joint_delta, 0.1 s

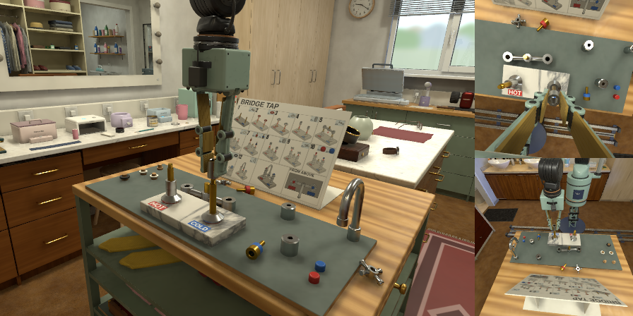R joints 17 43 97 0 40 -17, 806 -237 1037, 0 0 -100, -1 -100 0, 27. Torso joints 233. Camera 323 -681 1257, 75 59 -30, 63 -78 4

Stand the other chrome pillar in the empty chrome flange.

R500501501501498499490
